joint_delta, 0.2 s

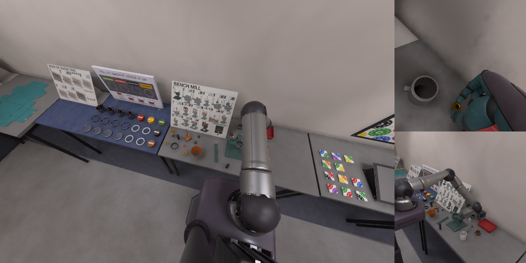R joints -6 86 -33 67 -63 -34 75, 696 -81 822, 2 1 -100, 98 20 2, 5, tips 15 33 125, 15 62 125, 6 44 70, -10 40 62, -21 39 57. Torso joints 847. Base. Camera 10 172 1717, 50 14 -85, 26 -97 0

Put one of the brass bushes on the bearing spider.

R500500500500500500500495t500505499i500495499m500500499r500501498l500500499
